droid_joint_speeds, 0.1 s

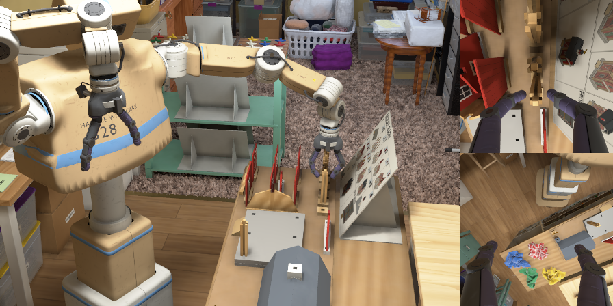R joints 158 18 -126 94 -84 61 57, 336 -233 535, 0 0 -100, 0 100 0, 126, tips 0 -74 146, 0 74 147. L joints 86 51 -125 40 -62 27 -62, 386 597 128, -2 -2 -100, 86 51 -3, 33, tips 0 25 146, 0 -25 146. Torso joints 621. Base. Camera 1335 -1039 1181, -57 68 -46, 77 63 -1

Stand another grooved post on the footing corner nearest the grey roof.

[0.00, 0.00, 0.00, 0.00, 0.00, 0.00, 0.00, 0.00, 0.000, 0.000, 0.000, 0.000, 0.000, 0.000, -0.10, -0.06, -0.02, -0.11, 0.07, 0.07, 0.01, 0.79, 0.000, -0.013, 0.000, 0.000, 0.013, 0.000, 0.000, 0.000, 0.000, 0.00]
